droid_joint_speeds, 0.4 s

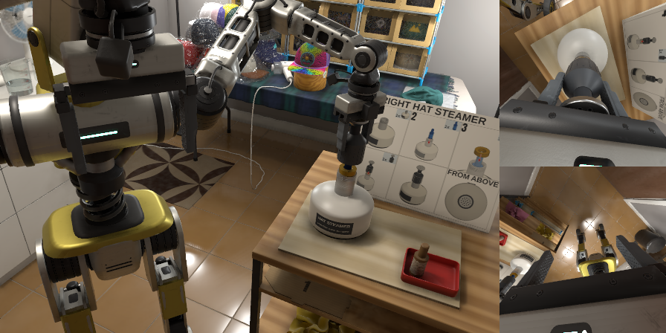R joints 143 -3 -110 53 144 -107 54, 403 24 494, 0 0 -100, 0 -100 0, 110. L joints 50 140 -65 110 117 -77 157, 136 569 254, 0 0 -100, -6 100 0, 61. Torso joints 480. Base. Camera 824 -39 735, -76 37 -54, 42 91 3

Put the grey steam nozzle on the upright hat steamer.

[0.00, 0.00, 0.00, 0.00, 0.00, 0.00, 0.00, 0.00, 0.02, -0.04, -0.16, 0.06, -0.09, 0.16, 0.03, 0.54, 0.000, 0.000, 0.000, 0.000]
